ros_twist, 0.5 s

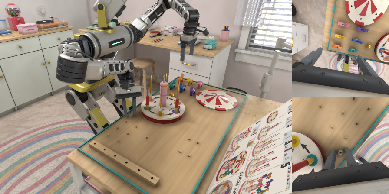R 325 -176 26, 28 -25 -93, -65 -76 0, 30. L 384 270 185, 0 0 -100, 0 -100 0, 110. Base. Camera 793 -739 527, -49 72 -50, 83 56 0

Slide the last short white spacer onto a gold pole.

right_twist: {linear: {x: 0.000, y: 0.000, z: -0.001}, angular: {x: 0.00, y: 0.00, z: 0.00}}
right_gripper: {position: 0.008}
left_twist: {linear: {x: 0.000, y: 0.000, z: 0.000}, angular: {x: 0.00, y: 0.00, z: 0.00}}
left_gripper: {position: 0.110}
cmd_vel: {linear: {x: 0.000, y: 0.000}, angular: {z: 0.000}}
